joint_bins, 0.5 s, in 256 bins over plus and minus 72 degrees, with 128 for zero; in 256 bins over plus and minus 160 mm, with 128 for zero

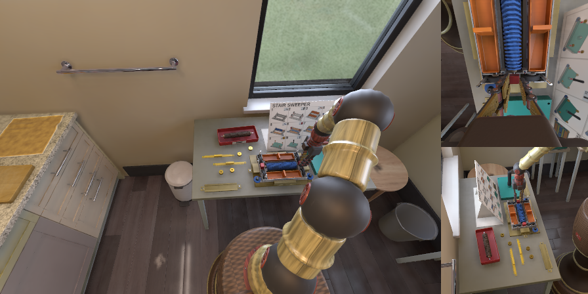R joints 44 28 35 80 -1 36 -123, 464 -426 75, 0 -1 -100, 98 -19 0, 22. Torso joints 267. Base. Camera 44 167 951, 58 -16 -80, -27 -96 0

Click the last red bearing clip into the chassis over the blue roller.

127 129 128 128 128 128 129 24 128 128 128 128
